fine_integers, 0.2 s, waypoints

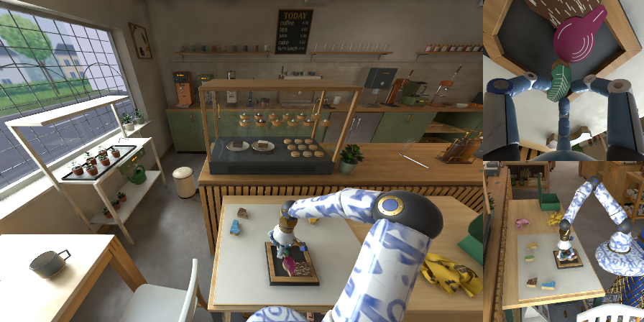R 444 -27 858, 0 5 -100, -22 97 5, 31, tips 0 -29 132, 18 10 132, -17 11 132. Base. Camera 30 150 1581, 85 -1 -52, -1 -100 0
44377,-2660,85832,-3432,31191,800,3063,0,-2875,13207,1792,1006,13189,-1730,1127,13217,0,0,0

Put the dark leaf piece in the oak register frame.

44233,-2640,85412,-3440,31180,788,1519,0,-1907,12736,1677,419,12987,-1518,336,12857,11,-9,0
